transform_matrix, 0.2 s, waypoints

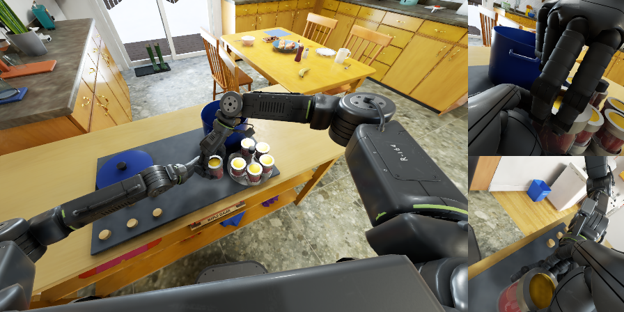R 457 17 141, 0 0 -100, -53 85 0, 50, tips 12 8 104, 20 70 105, 5 71 105, -9 36 47, -18 35 43. L 457 20 90, -13 -83 -54, -99 13 3, 48, tips 13 -10 104, 20 -70 106, 5 -70 106, -9 -36 47, -18 -35 43. Base. Camera 129 -8 583, 61 -8 -79, -12 -99 0
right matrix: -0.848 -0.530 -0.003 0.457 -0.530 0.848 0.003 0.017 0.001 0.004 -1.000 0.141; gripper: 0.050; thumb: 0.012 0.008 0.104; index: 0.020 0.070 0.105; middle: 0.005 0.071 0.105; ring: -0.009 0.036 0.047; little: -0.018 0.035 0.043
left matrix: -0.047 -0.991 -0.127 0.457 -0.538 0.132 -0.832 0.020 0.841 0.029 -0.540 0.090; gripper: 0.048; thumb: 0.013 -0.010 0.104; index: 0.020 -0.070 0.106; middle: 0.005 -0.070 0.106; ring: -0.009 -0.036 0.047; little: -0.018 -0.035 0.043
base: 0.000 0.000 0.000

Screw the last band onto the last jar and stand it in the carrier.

right matrix: -0.945 -0.328 0.001 0.457 -0.328 0.945 0.001 0.017 -0.002 0.001 -1.000 0.135; gripper: 0.034; thumb: 0.016 0.050 0.091; index: 0.018 0.049 0.102; middle: 0.004 0.049 0.099; ring: -0.009 0.035 0.047; little: -0.018 0.034 0.044
left matrix: 0.020 -1.000 -0.024 0.456 -0.539 0.010 -0.842 0.018 0.842 0.030 -0.539 0.090; gripper: 0.033; thumb: 0.014 -0.024 0.102; index: 0.020 -0.063 0.105; middle: 0.005 -0.062 0.104; ring: -0.009 -0.035 0.047; little: -0.018 -0.034 0.043
